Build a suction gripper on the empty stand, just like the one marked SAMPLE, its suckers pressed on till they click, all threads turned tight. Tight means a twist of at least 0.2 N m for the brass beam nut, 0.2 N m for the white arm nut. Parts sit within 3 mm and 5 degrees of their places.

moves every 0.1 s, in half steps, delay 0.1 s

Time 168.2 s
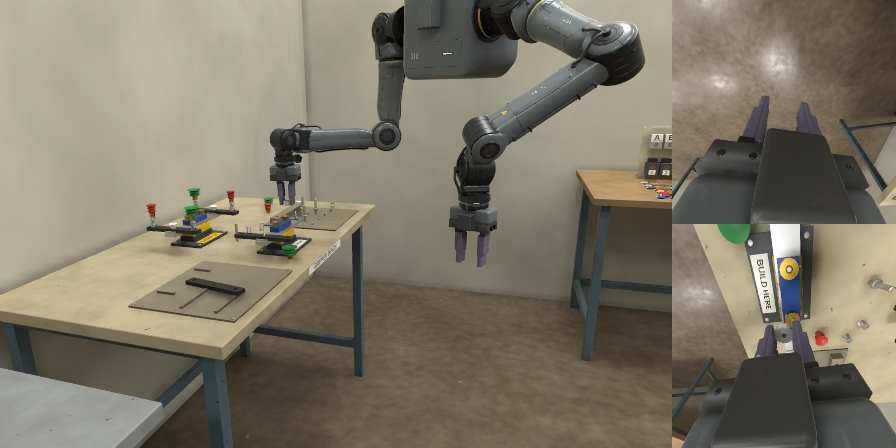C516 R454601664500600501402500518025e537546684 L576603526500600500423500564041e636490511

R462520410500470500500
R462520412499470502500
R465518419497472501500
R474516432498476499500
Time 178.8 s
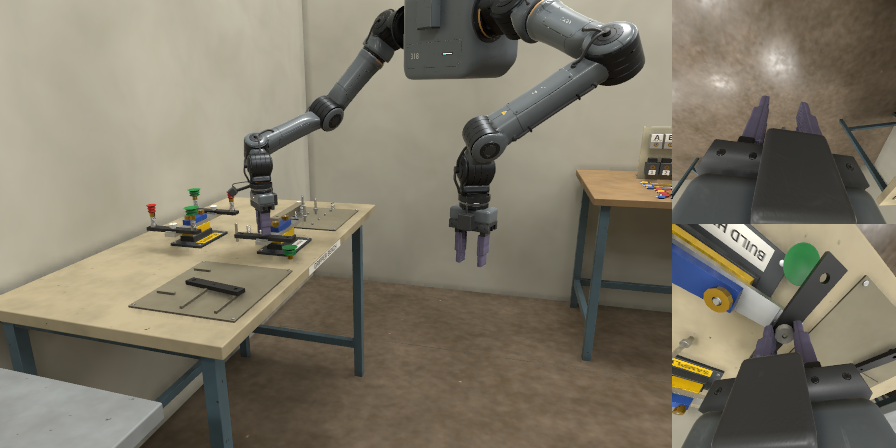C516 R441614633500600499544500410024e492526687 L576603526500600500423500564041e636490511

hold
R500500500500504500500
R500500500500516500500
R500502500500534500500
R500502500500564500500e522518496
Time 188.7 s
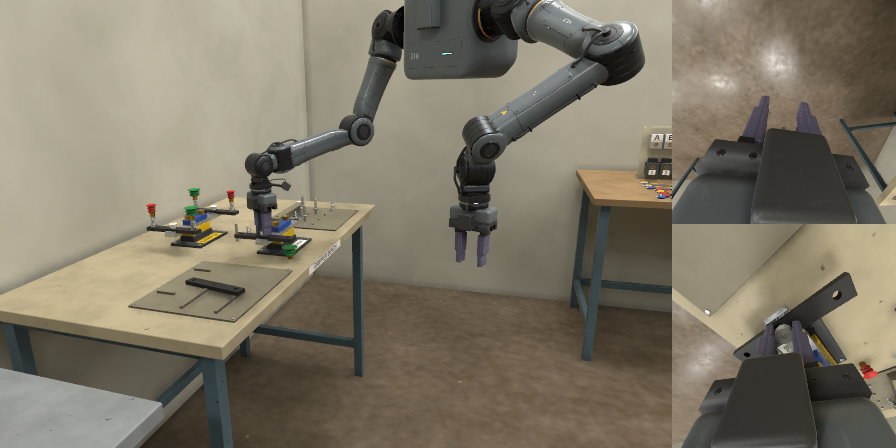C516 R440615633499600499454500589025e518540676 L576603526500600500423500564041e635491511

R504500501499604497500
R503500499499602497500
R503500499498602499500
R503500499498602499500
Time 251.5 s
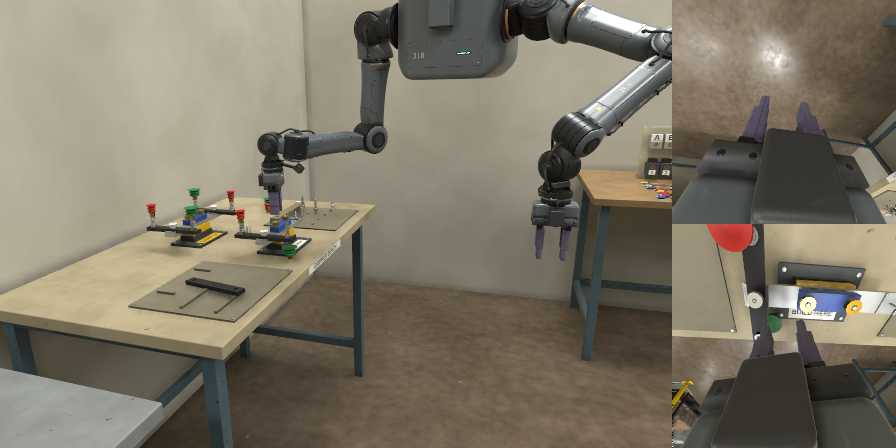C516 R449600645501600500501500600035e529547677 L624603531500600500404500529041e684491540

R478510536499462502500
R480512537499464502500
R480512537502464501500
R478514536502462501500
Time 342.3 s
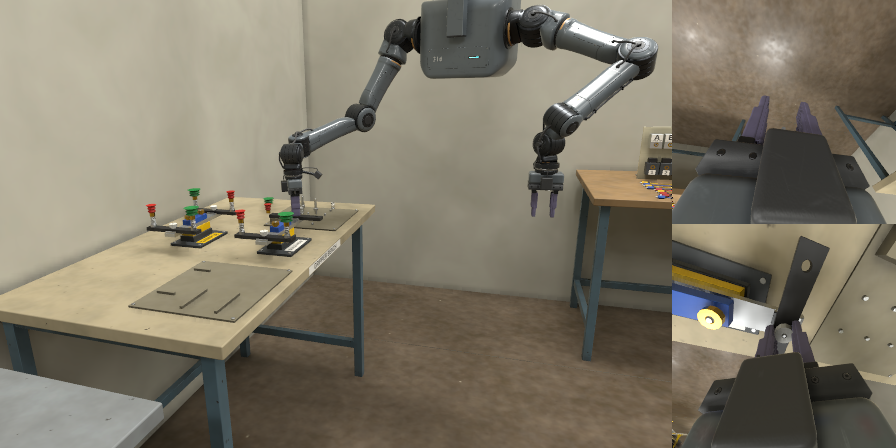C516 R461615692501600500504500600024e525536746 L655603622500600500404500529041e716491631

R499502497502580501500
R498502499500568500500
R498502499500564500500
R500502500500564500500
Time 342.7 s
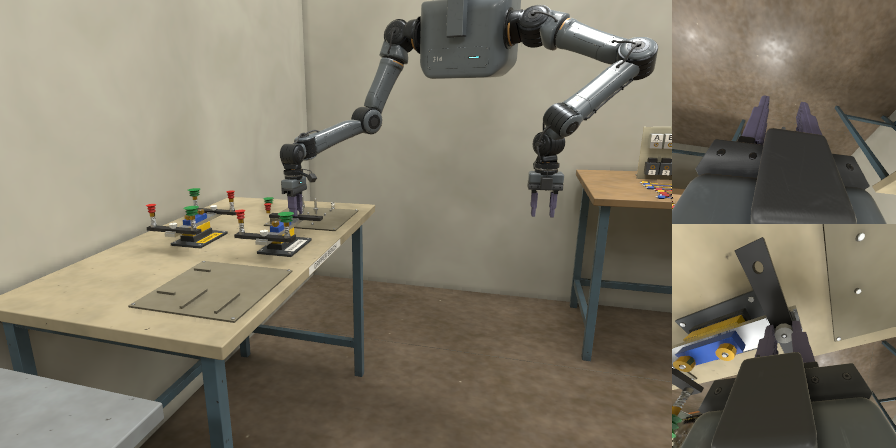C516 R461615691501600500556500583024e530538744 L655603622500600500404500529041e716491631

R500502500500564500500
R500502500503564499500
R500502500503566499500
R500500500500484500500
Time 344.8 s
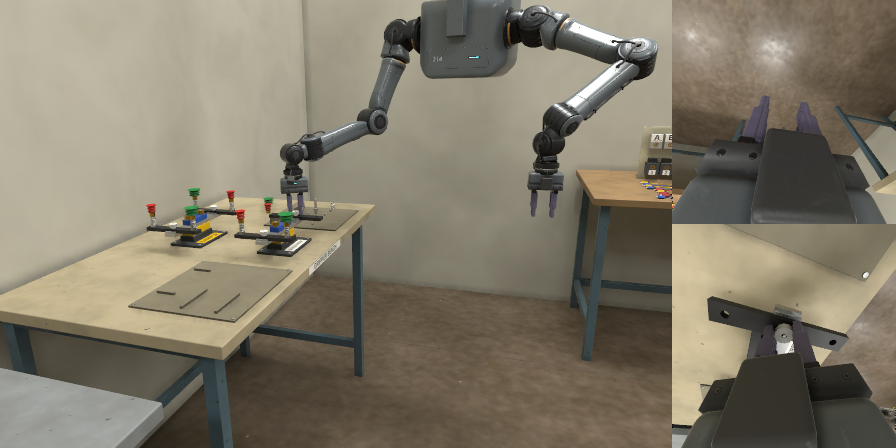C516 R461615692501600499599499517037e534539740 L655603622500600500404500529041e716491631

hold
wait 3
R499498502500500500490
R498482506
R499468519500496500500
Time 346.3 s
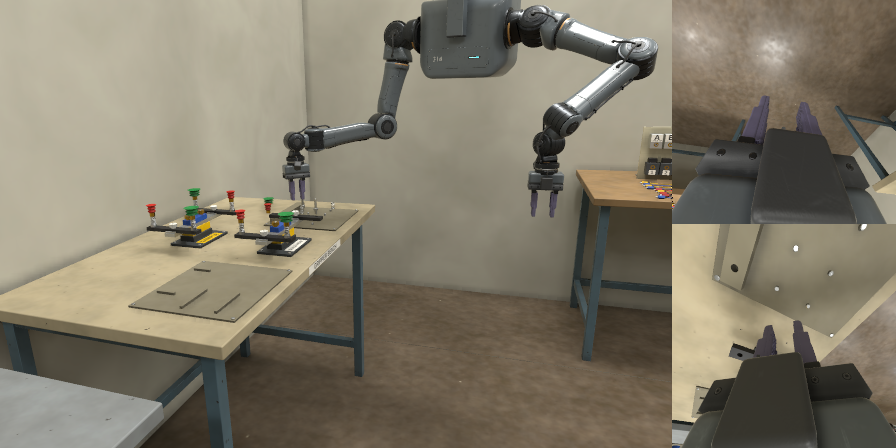C516 R461608727501600499593499537027e546545756 L655603622500600500404500529041e716491631

R498512600500482500500
R499512598502482501500
R498510597502484501500
R498512597500484500500
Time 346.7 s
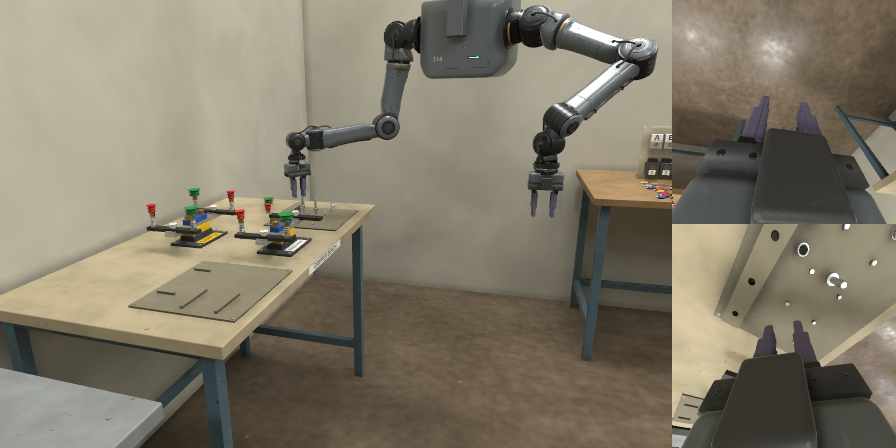C516 R460611748500600500587500549027e550546761 L655603622500600500404500529041e716491631

R497512594500484500500
R497510587500484500500e491498525
R499508574500486500500
R499506559500490500500
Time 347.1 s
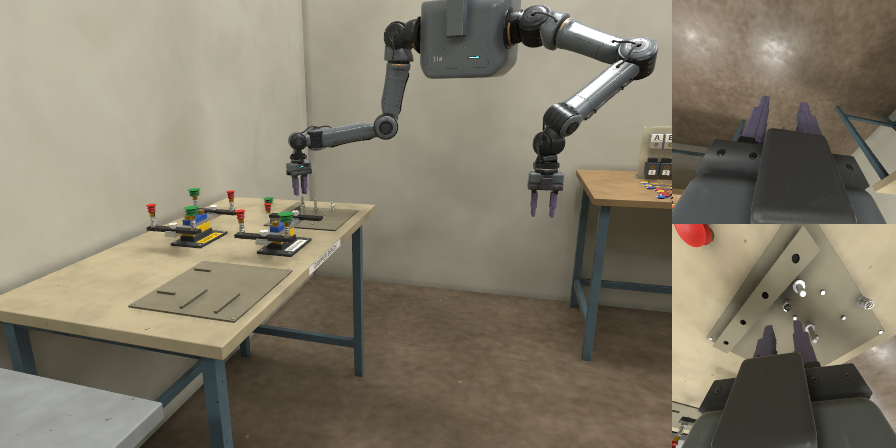C516 R460613768500600499580500560027e548545766 L655603622500600500404500529041e716490631

R498504539500494500500
R498502525500496500500
R499502512
hold
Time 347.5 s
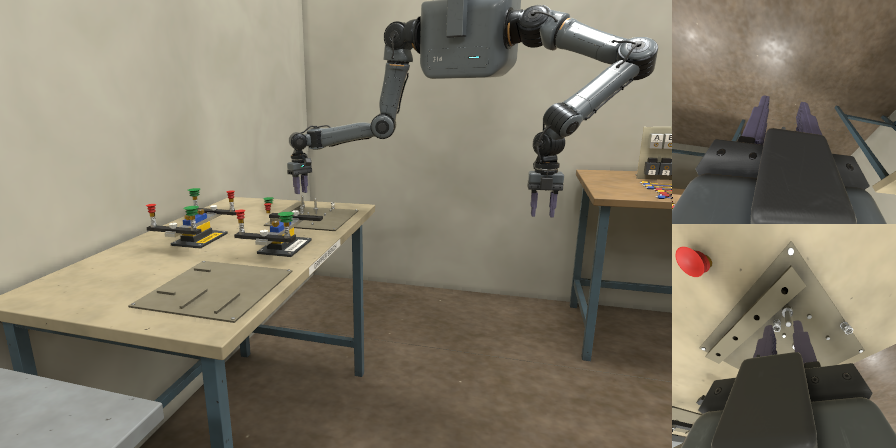C516 R460614776500600499577500563027e547545767 L655603622500600500404500529041e716491631

R500500500
hold
hold
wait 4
R501514506
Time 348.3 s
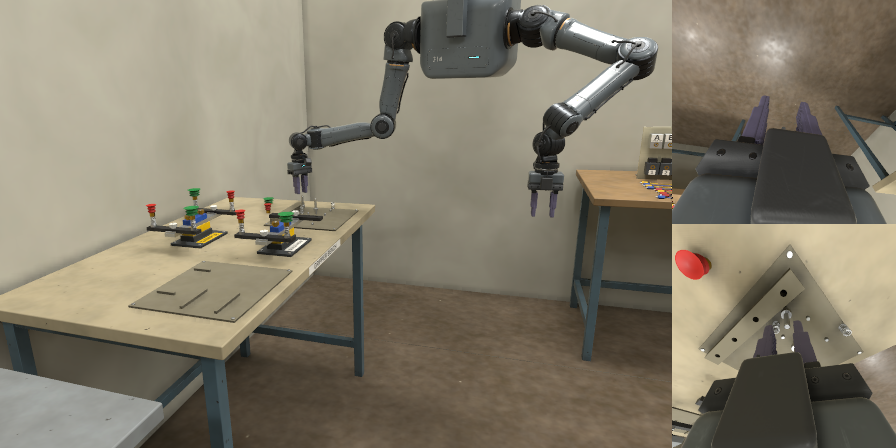C516 R460614777500600499577500563027e547545767 L655603622500600500404500529041e716491631

R502530511
R502538508
R501538503
R500530500
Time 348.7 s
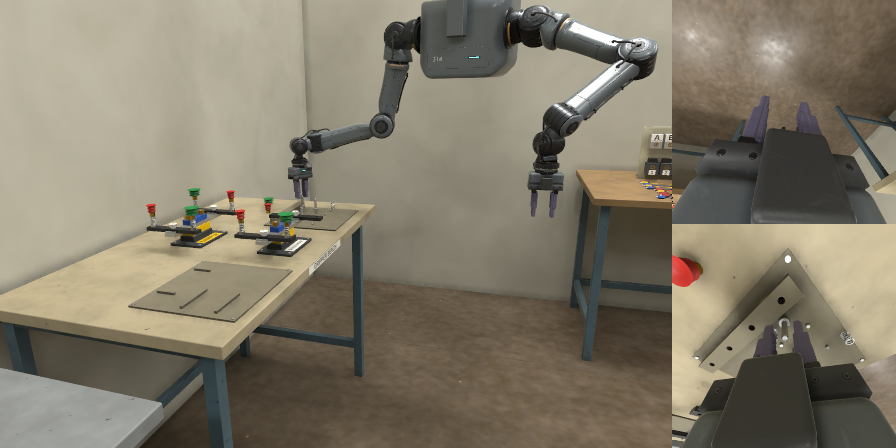C516 R460622778501600499577500563027e546545770 L655603622500600500404500529041e716491631

R500520500502500501500
hold
hold
hold
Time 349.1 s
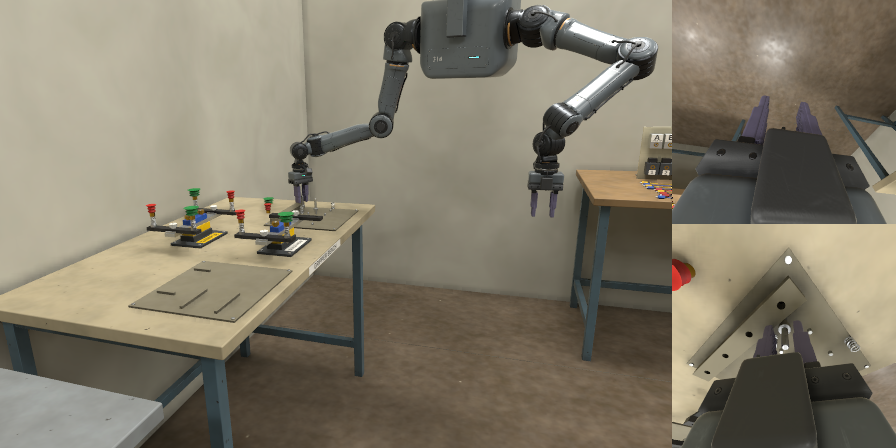C516 R460624778500600500577500563027e546544771 L655603622500600500404500529041e716491631

R502500501500500500473
hold
hold
hold
hold
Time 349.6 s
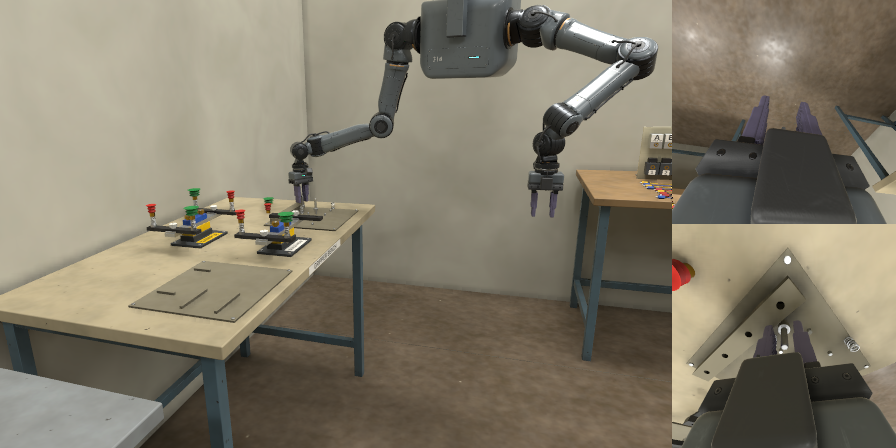C516 R460624778500600500577500563026e546545771 L655603622500600500404500529041e716491631

hold
hold
hold
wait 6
R499480497
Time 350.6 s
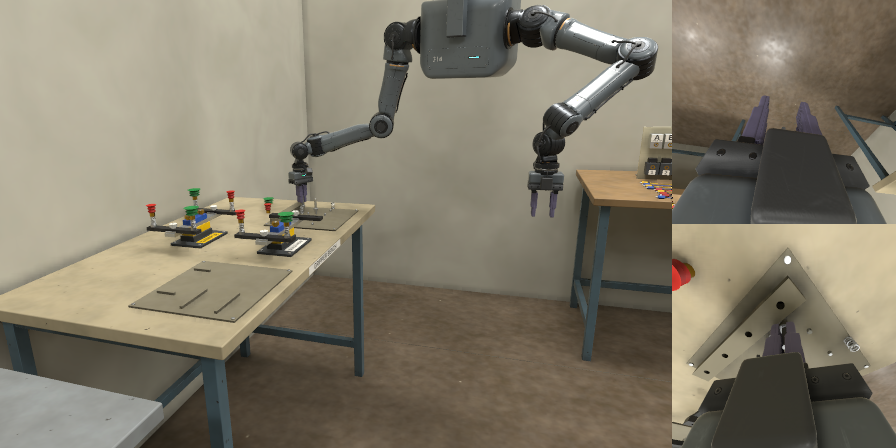C516 R460624778500600500577500563009e546545771 L655603622500600500404500529041e716491631

R497458491
R491444467
R486440445
R484442427500498500500
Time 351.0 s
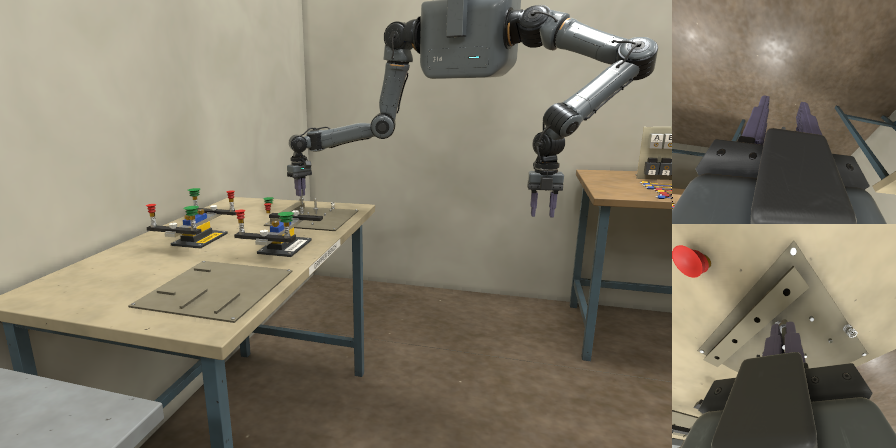C516 R459613771500600500577500563009e547545766 L655603622500600500404500529041e716491631

R482446418
R480458412
R479470406500498500500
R478484403
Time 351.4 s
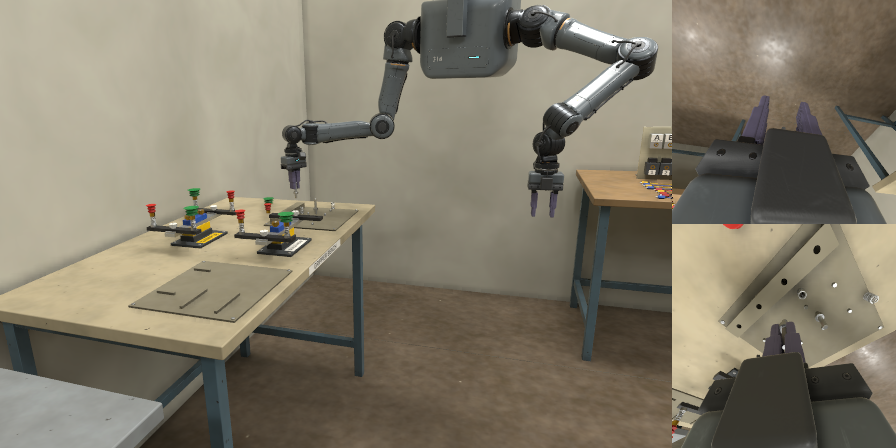C516 R454604752500600500576500564009e544545761 L655603622500600500404500529041e716491631

R477494401
R477498401
R477500401500498500500
R477500401
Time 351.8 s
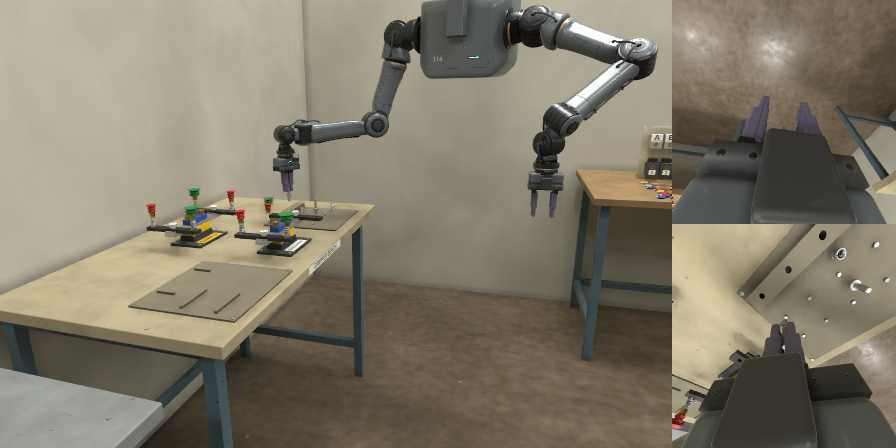C516 R449603730500600501576499565009e535542755 L655603622500600500404500529041e716491631

R477500401
R480498405499498502500
R480498412
R482500426
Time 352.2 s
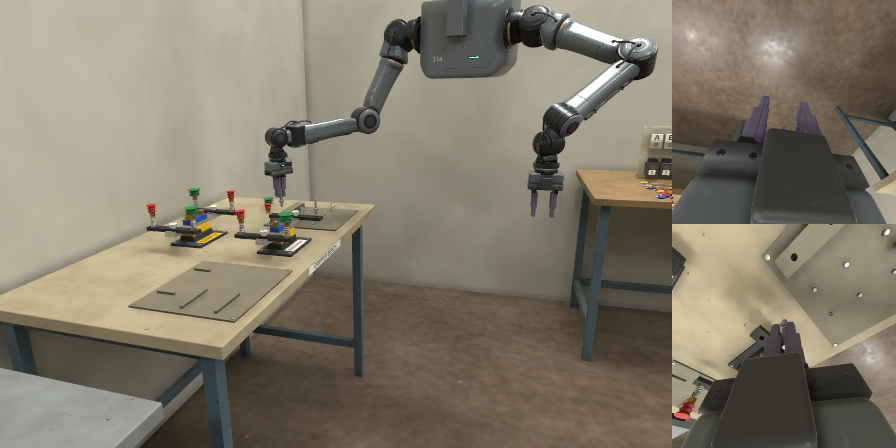C516 R444603710500600501575500566009e526536747 L655603622500600500404500529041e716491631

R487500441
R492500458
R495498472
R497498486
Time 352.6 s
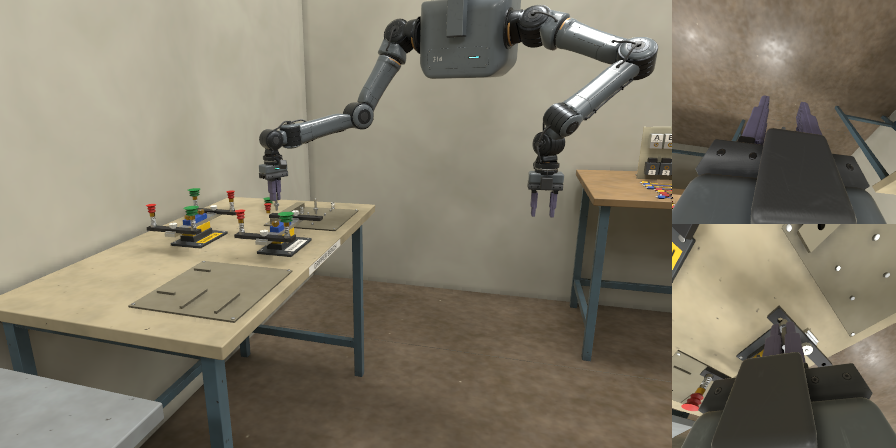C516 R442603700500600501575500566009e521532741 L655603622500600500404500529041e716491631

hold
hold
hold
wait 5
R500502500
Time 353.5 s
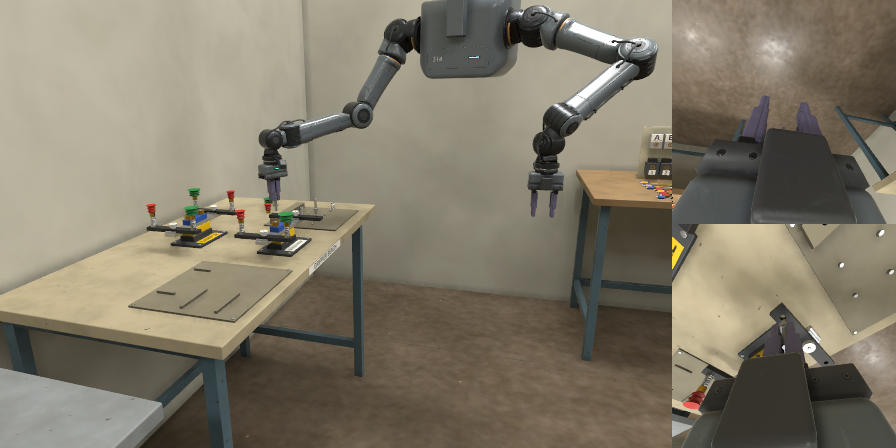C516 R442603699499600500575500566009e520532741 L655603622500600500404500529041e716491631

R497508501
R496510499
R497510501
R498510499
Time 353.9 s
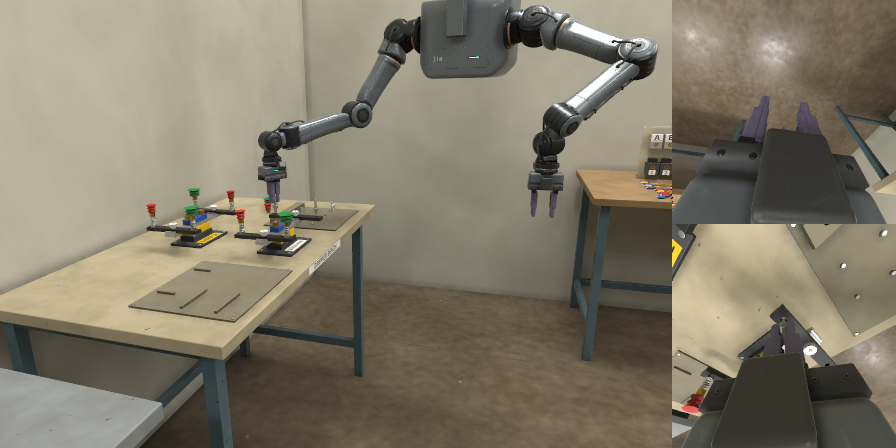C516 R441605699500600500575500566009e519531741 L655603622500600500404500529041e716491631

R498512499e489494502
R498510499
R499510502
R500510500498500499500
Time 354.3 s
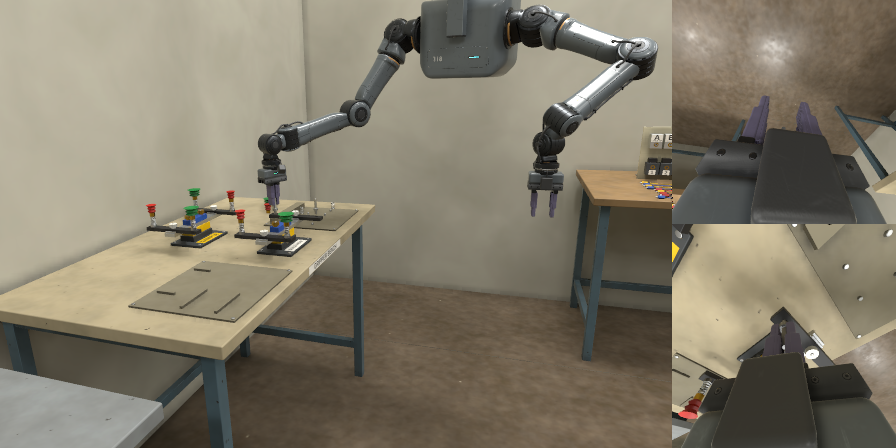C516 R441608699500600500575500566009e518530741 L655603622500600500404500529041e716490631

R500510500
R500510500
R502512501
R500512500
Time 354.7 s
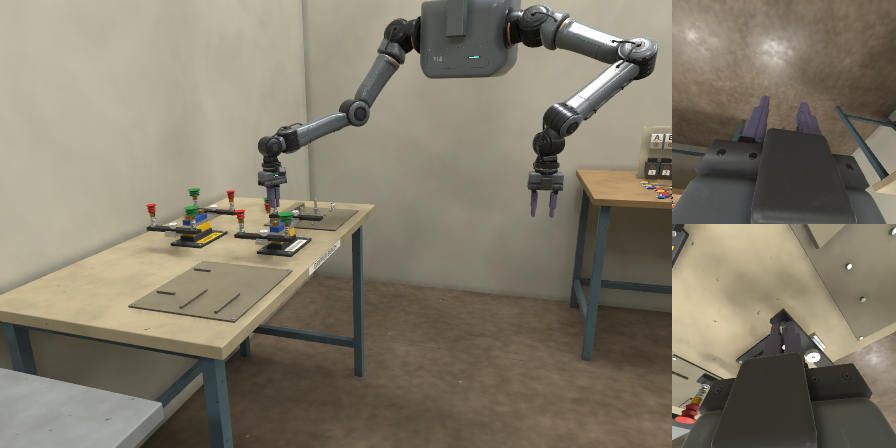C516 R441610699500600500575500566009e517530741 L655603622500600500404500529041e716490631

R500508500
hold
R502506501
hold
R502500501
hold
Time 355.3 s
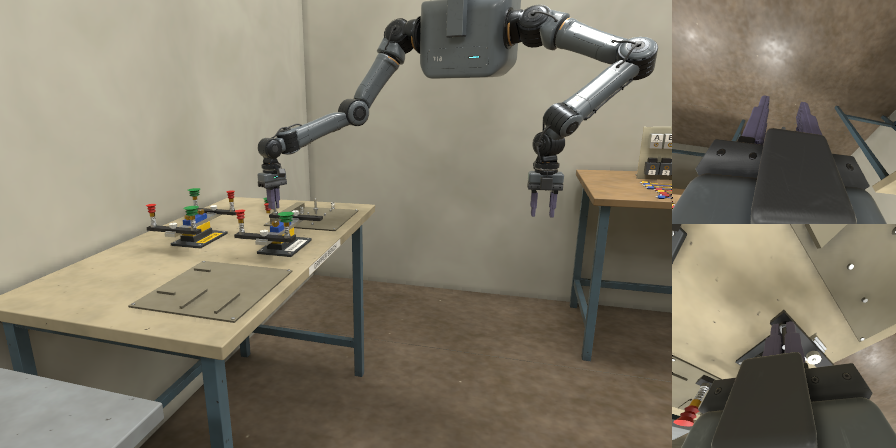C516 R441611699500600500575500566009e517530741 L655603622500600500404500529041e716491631

hold
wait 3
R500500500500500500512
hold
hold
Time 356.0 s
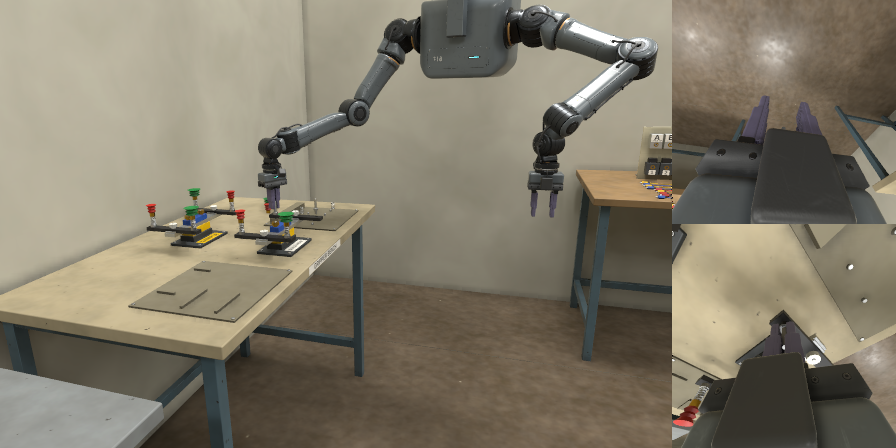C516 R441611699500600500575500566014e517530741 L655603622500600500404500529041e716490631

hold
R500492500
R500472500
R504454505500498500507
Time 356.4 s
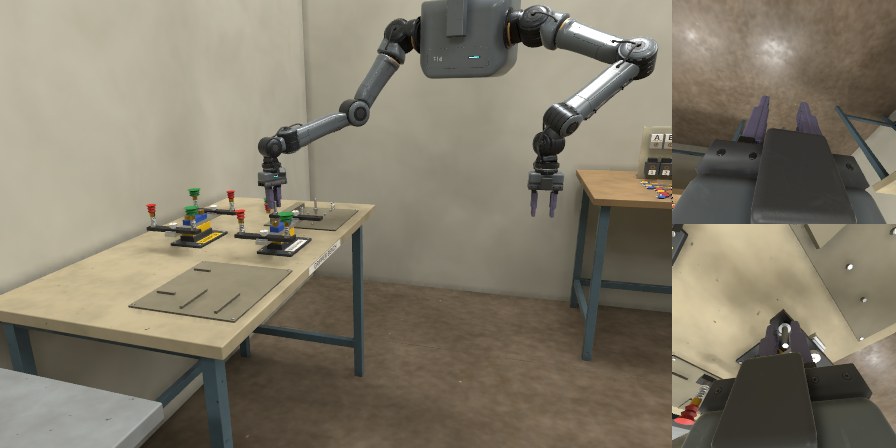C516 R441608699500600500575500566021e518530741 L655603622500600500404500529041e716490631

R512450522
R524462547501498498500
R539492572501496498500
R546516589500494500500
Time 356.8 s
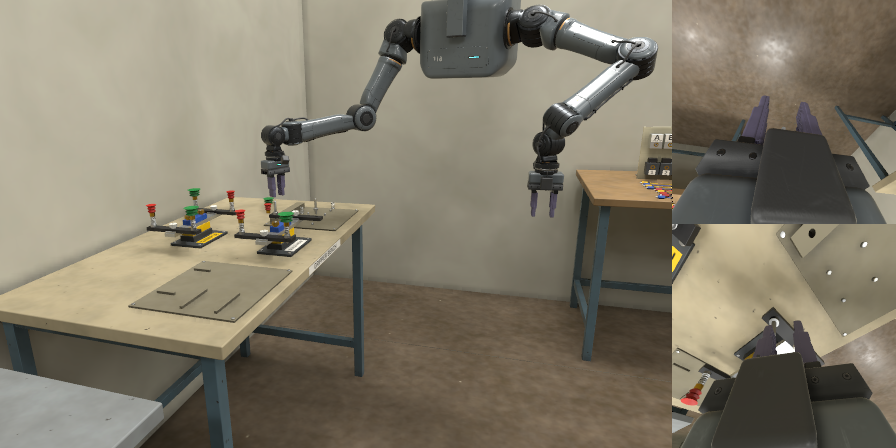C516 R446600708500600500574500568028e527537747 L655603622500600500404500529041e716490631

R551526597500494500500
R549524596501494498500
R548522594501494498500
R548522594
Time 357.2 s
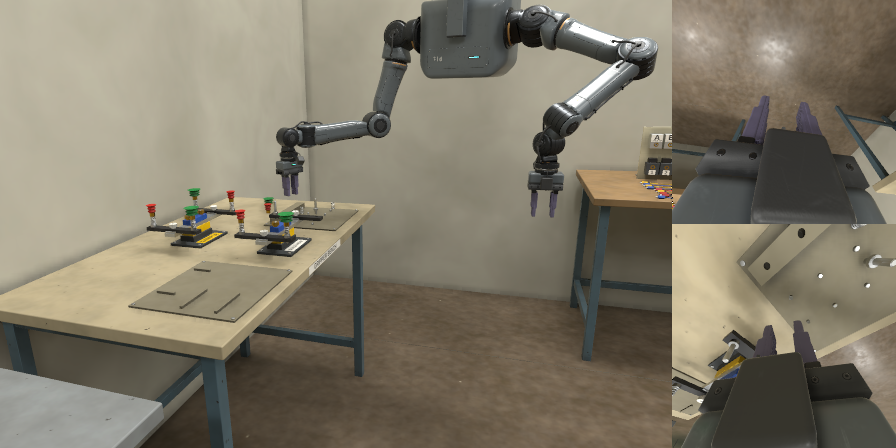C516 R457605729500600500570500571028e543544756 L655603622500600500404500529041e716490631

R549524596500496500500
R549524593500494500500
R546524589501494498500
R544520582501496498500
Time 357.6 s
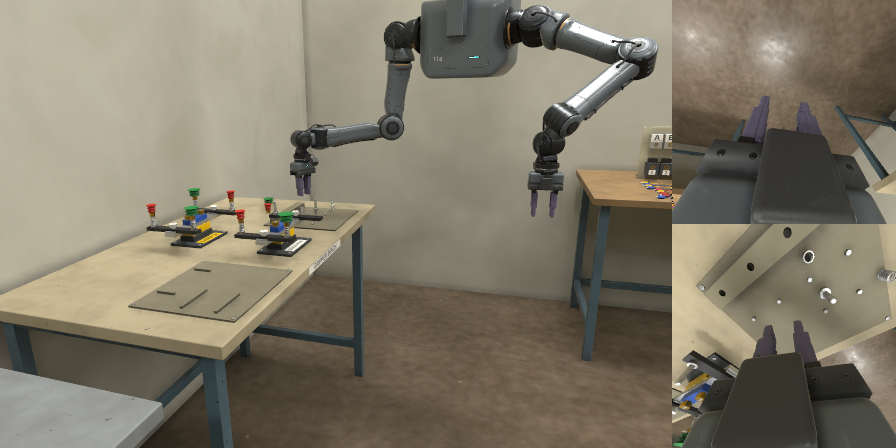C516 R468610750500600500568500574028e556546762 L655603622500600500404500529041e716490631

R535516569500496500500
R527514554
R519510537502498501500
R512504522
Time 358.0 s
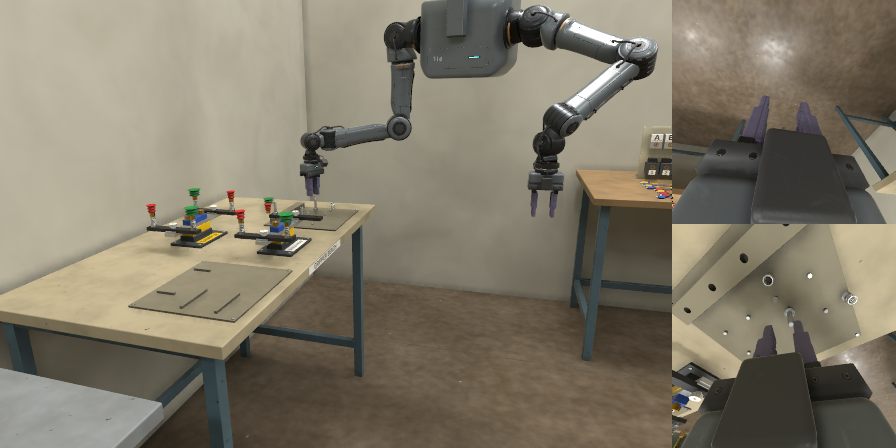C516 R474613762500600500566500575028e563547764 L655603622500600500404500529041e716490631

hold
R501502503
hold
R500500500
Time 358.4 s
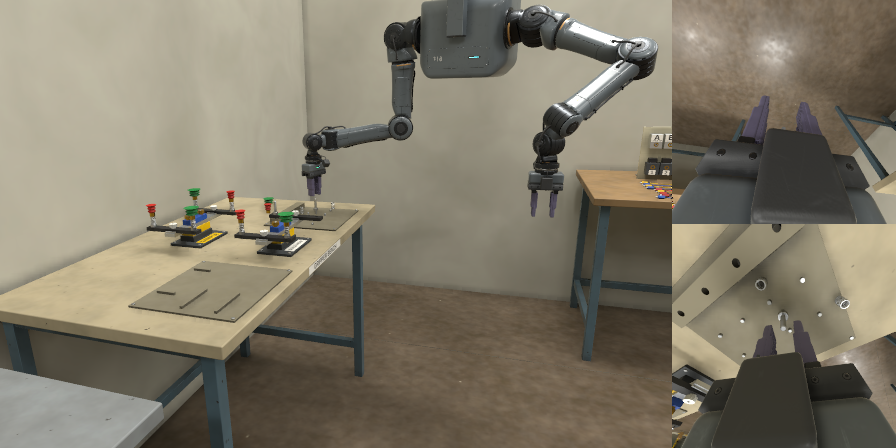C516 R475614763500600500566500575028e564547764 L655603622500600500404500529041e716490631

hold
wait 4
R498516499498500499500
R497532498
R497540501e483498522
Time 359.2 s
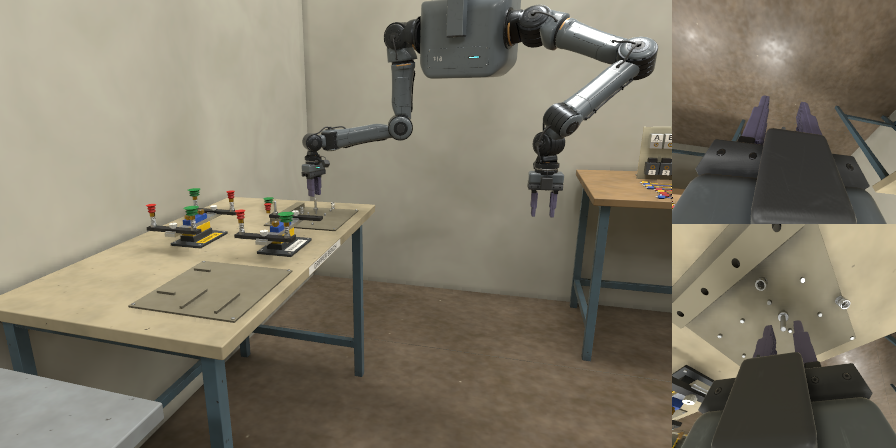C516 R475616763500600500566500575028e563547765 L655603622500600500404500529041e716490631

R499540502e486498524
R500532500
R501522498
R500510500
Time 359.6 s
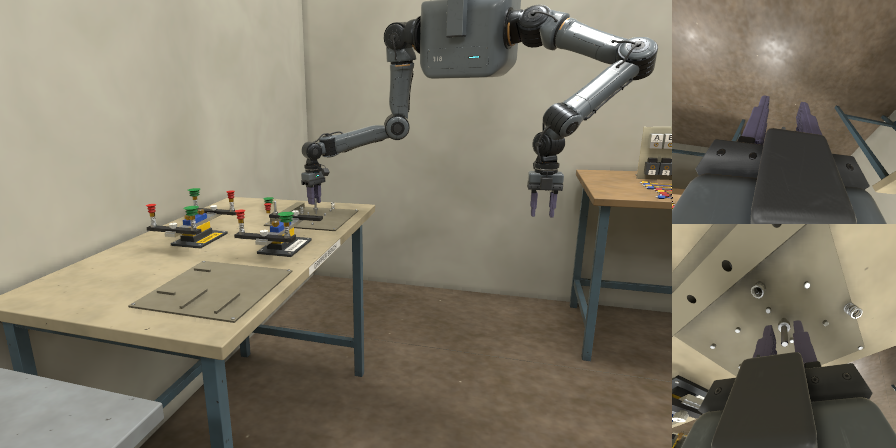C516 R475624763500600500566500575028e560546768 L655603622500600500404500529041e716490631

hold
hold
R501500498500500500472
hold
R500500500
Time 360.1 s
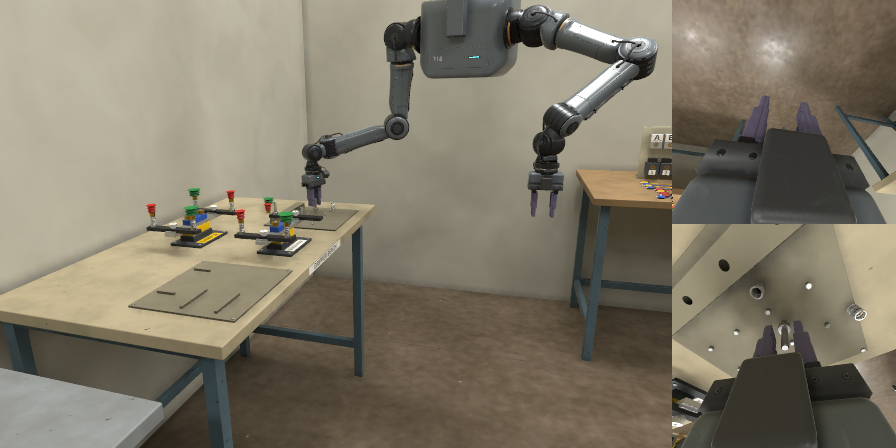C516 R475625763500600500566500575028e560546769 L655603622500600500404500529041e716490631

hold
hold
hold
hold
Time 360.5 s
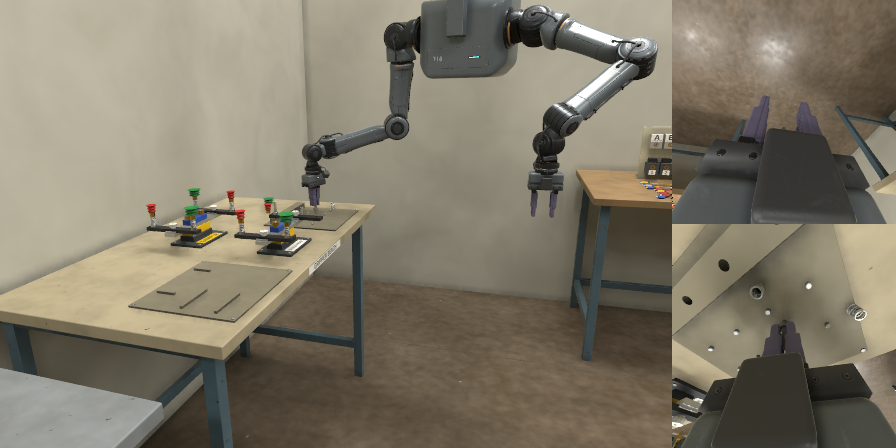C516 R475625763500600500566500575009e560546769 L655603622500600500404500529041e716490631

hold
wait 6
R501484488
R503468471
R504466440
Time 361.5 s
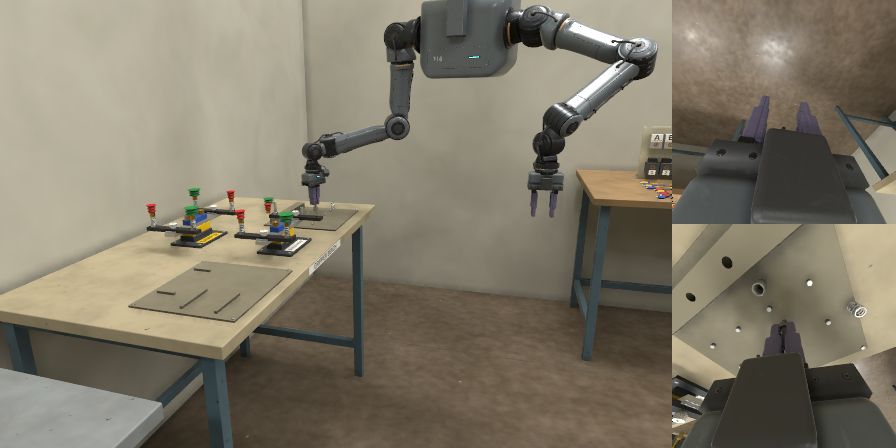C516 R475621760500600500566500575009e562547767 L655603622500600500404500529041e716490631

R505468417
R507468403
R508466402
R508466402
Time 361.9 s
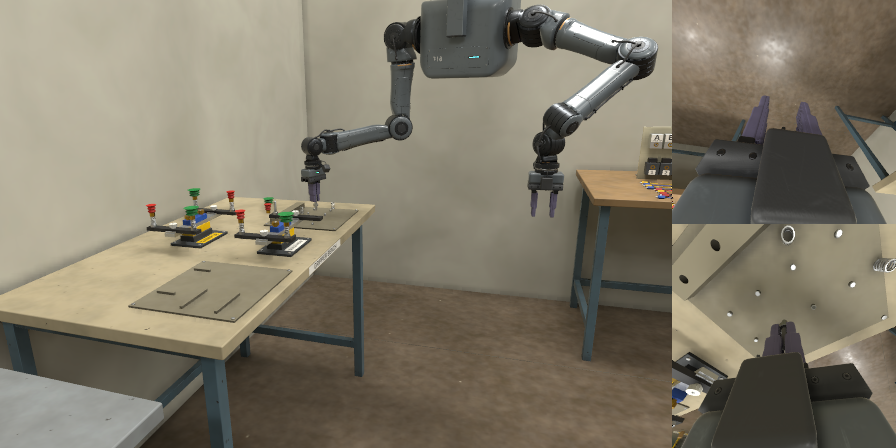C516 R476614740500600500566500575009e562547763 L655603622500600500404500529041e716490631

R505468402
R505468402
R508468402
R508472402
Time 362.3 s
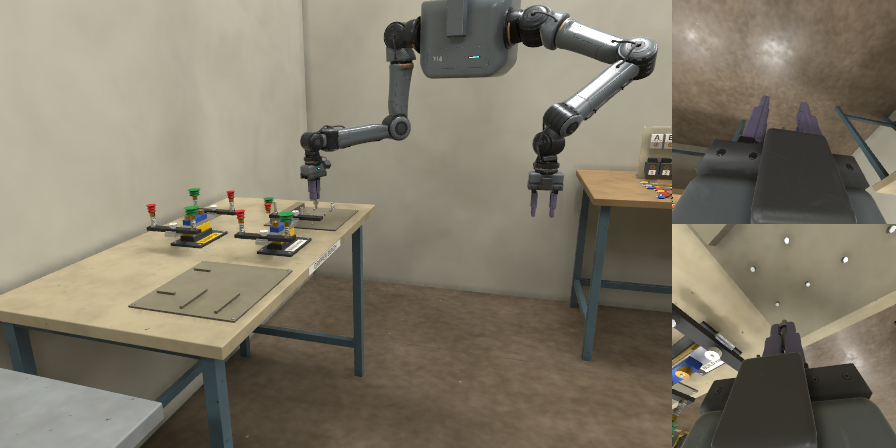C516 R478607718500600500566500575009e558546759 L655603622500600500404500529041e716490631

R506476401
R505482402
R507488406
R506494422
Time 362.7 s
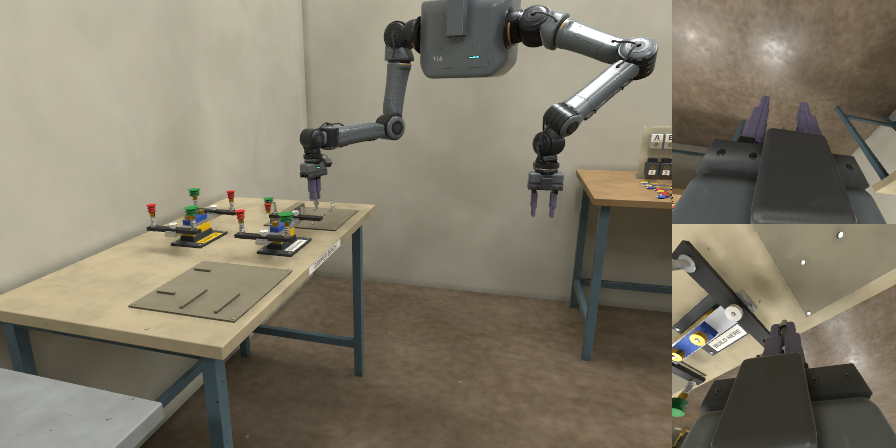C516 R479603697500600500566500575009e550545751 L655603622500600500404500529041e716490631

R505498438
R503500456
R503500471
R502500487
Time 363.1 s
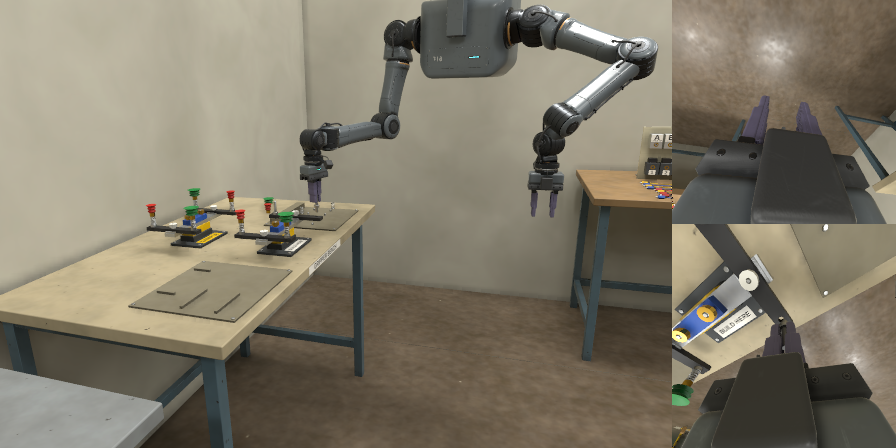C516 R479603686500600500566500575009e547544747 L655603622500600500404500529041e716490631

hold
hold
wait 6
R500502500
R497506501
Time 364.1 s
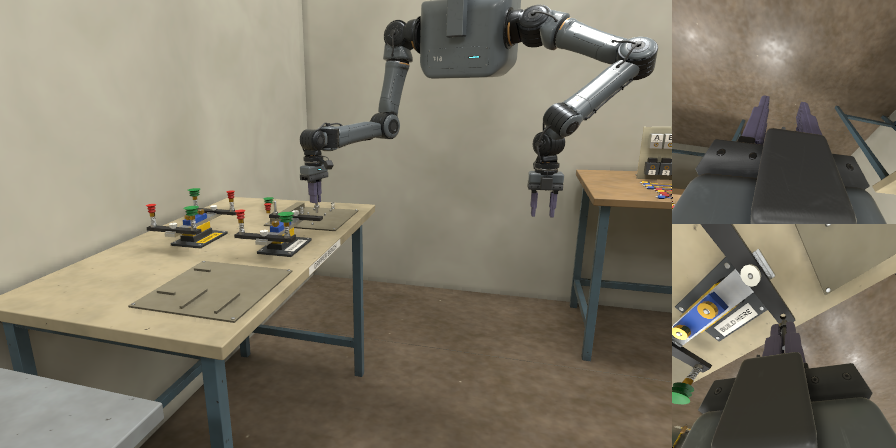C516 R480603686500600500566500575009e547544746 L655603622500600500404500529041e716490631

R496510499
R496510499
R498510499
R500512500
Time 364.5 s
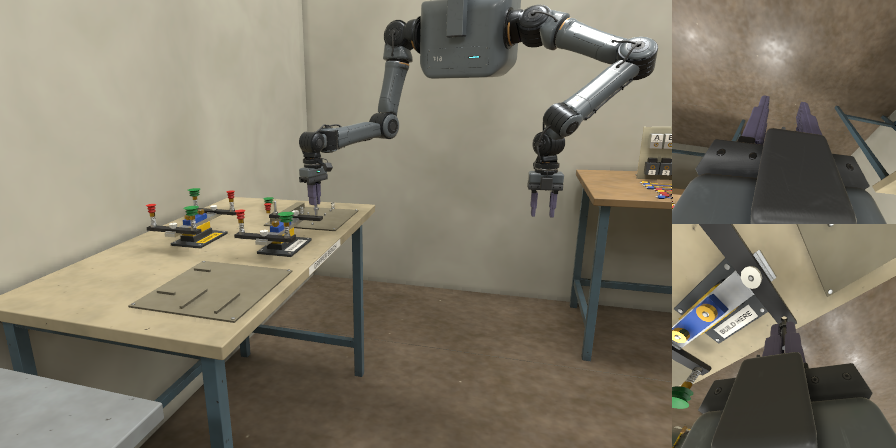C516 R479605686501600500566500575009e546543746 L655603622500600500404500529041e716490631

R500510500
R499510502
R500512500
R500512500
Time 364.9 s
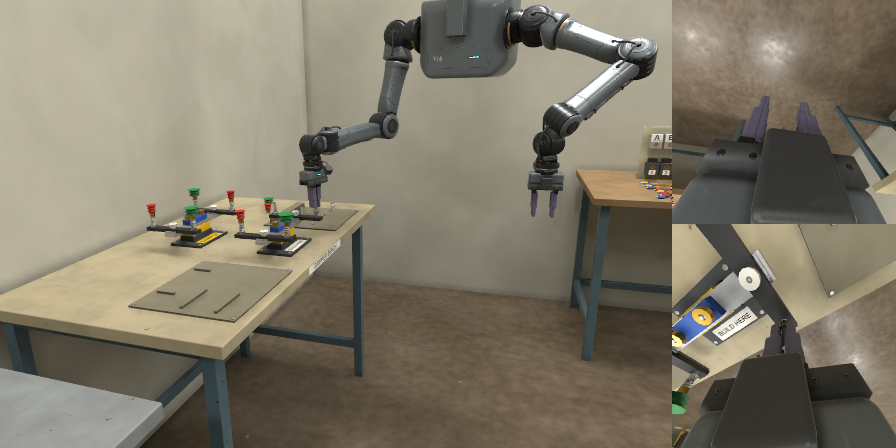C516 R479608686501600500566500575009e545543746 L655603622500600500404500529041e716490631

R500510500
R500510500
R500510500
R500508500
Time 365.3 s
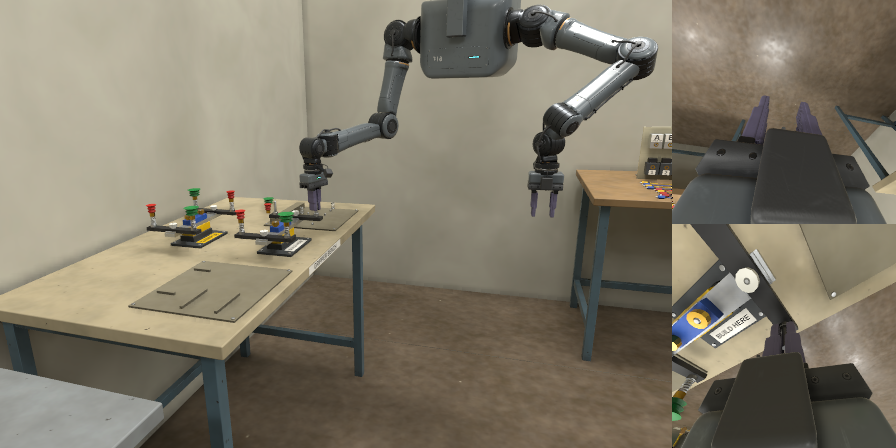C516 R479610686500600500566500575009e545543746 L655603622500600500404500529041e716490631

R500504500
hold
R500500500
hold
R500500500500500500512
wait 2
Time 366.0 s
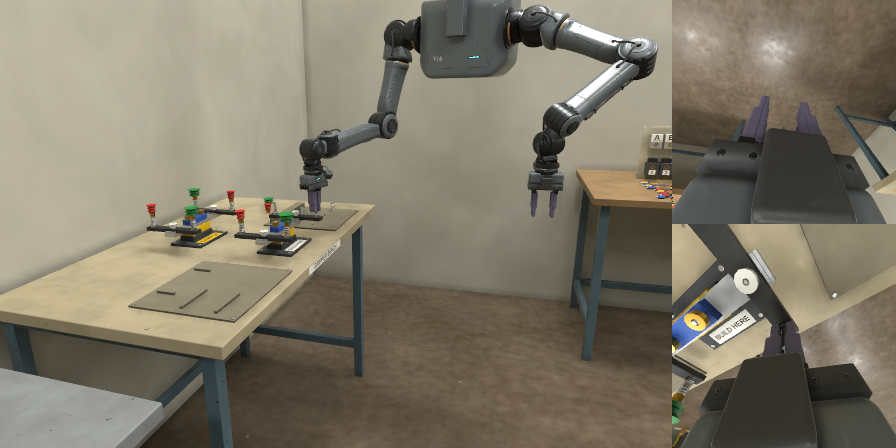C516 R479611686500600500566500575011e545543746 L655603622500600500404500529041e716490631

hold
R500496500
R500478500
R499458504500500500514
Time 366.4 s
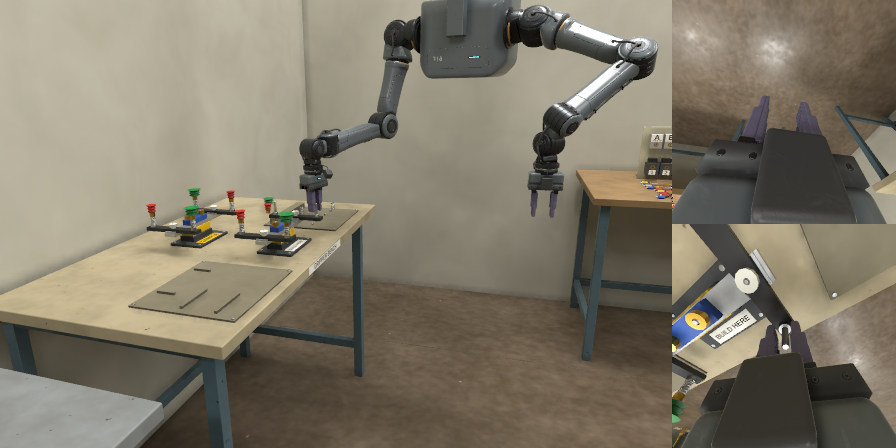C516 R479609686500600500566500575021e545543746 L655603622500600500404500529041e716490631

R502446516
R505448535
R510472564
R512496590
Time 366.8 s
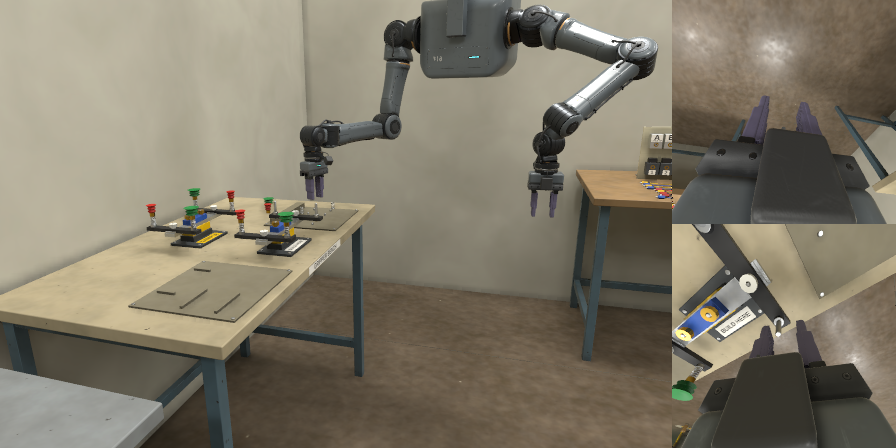C516 R480599694500600499566501575035e551545750 L655603622500600500404500529041e716490631

R514510601501500498500
R514516601
R514520601
R514526601
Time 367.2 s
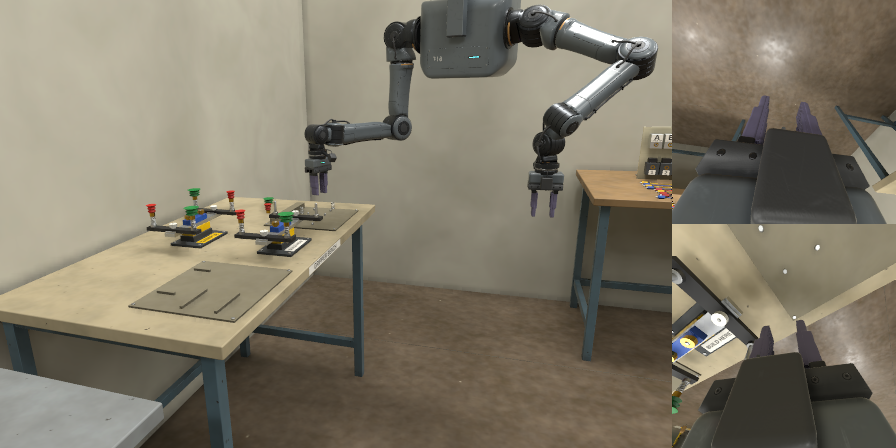C516 R483602716501600499566500575035e563547759 L655603622500600500404500529041e716490631

R514530598
R513532595
R513532595
R512530597
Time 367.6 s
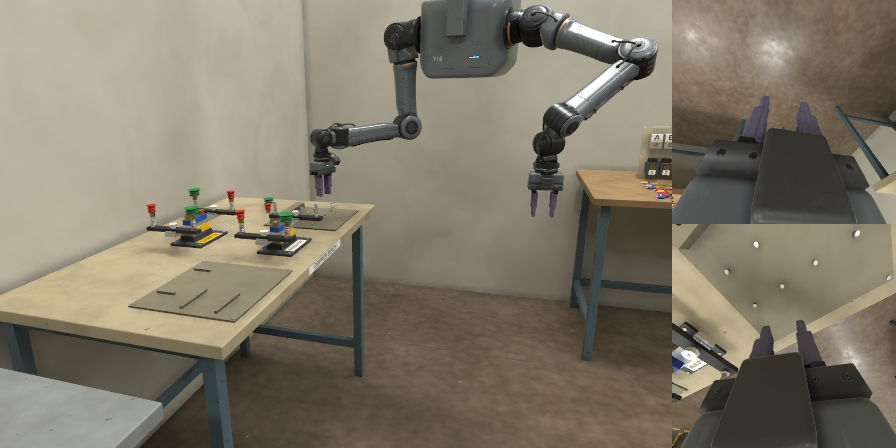C516 R486609737501600500566500575035e572546763 L655603622500600500404500529041e716490631

R512530597
R513532595
R515532597e512498508
R515530597e506498509
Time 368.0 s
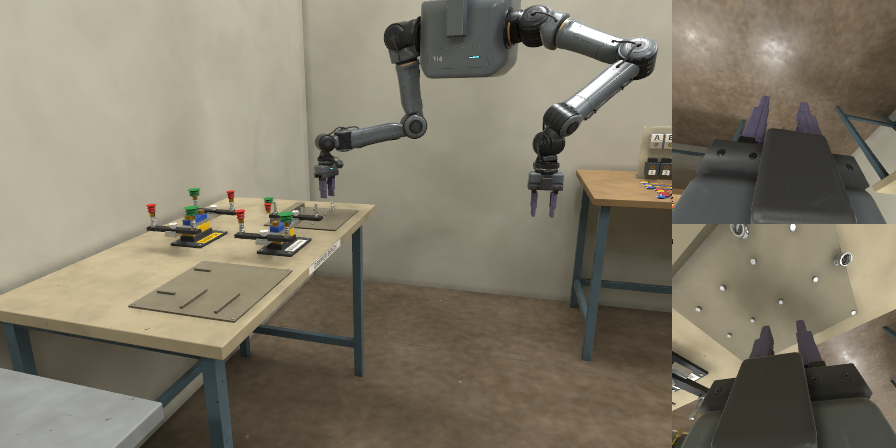C516 R490616759501600500566500575035e577546764 L655603622500600500404500529041e716490631

R511528594
R511528584
R508524570
R507518558
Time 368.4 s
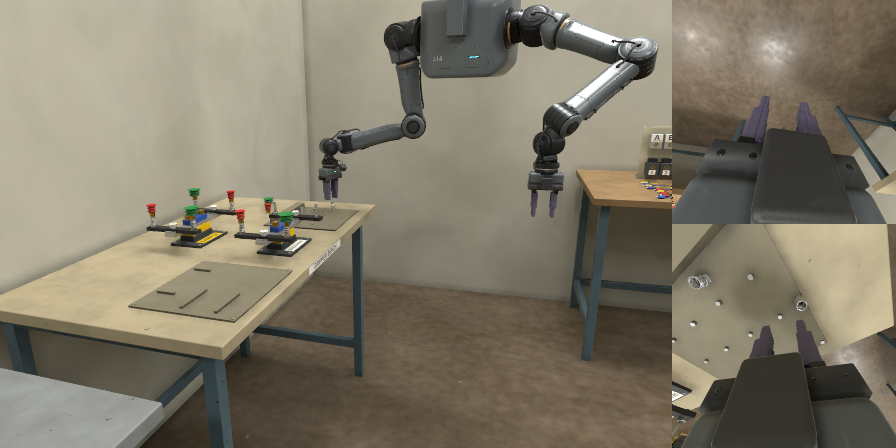C516 R493622778501600500566500575035e577545765 L655603622500600500404500529041e716490631

R505512539
R505508525
R501504513
hold
